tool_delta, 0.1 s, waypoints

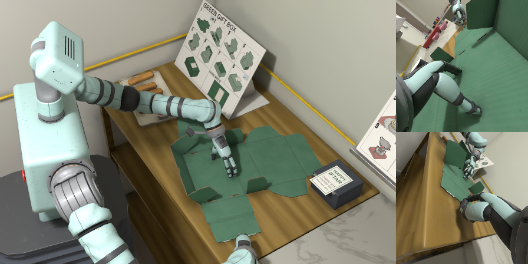R 113 1373 926, 10 96 27, 8 -28 96, 0, tips 27 66 79, 23 83 105, 4 33 53. L 63 1360 1263, 2 100 -2, -58 3 81, 81, tips 13 11 102, 18 -89 104, 3 -94 104. Base. Camera 1372, -1 69 73, 100 2 0

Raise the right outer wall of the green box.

R501509506476500499500t500500500i505515495m500500500 L500505515499501500494t499494501i500500500m501518503 B500500500
